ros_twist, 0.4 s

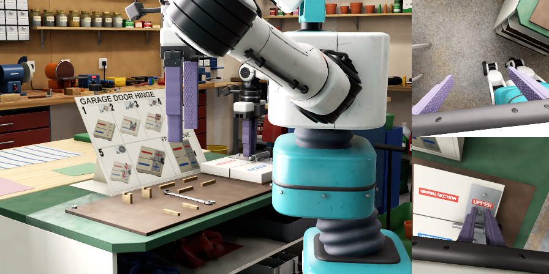R 246 -704 64, 1 0 -100, -44 -90 0, 19. L 280 220 283, 0 0 -100, 0 -100 0, 128. Base. Camera 85 1201 437, 16 -97 -17, -99 -16 0

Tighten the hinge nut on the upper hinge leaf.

right_twist: {linear: {x: -0.001, y: 0.000, z: 0.001}, angular: {x: -0.02, y: 0.00, z: 2.25}}
right_gripper: {position: 0.019}
left_twist: {linear: {x: 0.000, y: 0.000, z: 0.000}, angular: {x: 0.00, y: 0.00, z: 0.00}}
left_gripper: {position: 0.128}
cmd_vel: {linear: {x: 0.000, y: 0.000}, angular: {z: 0.000}}
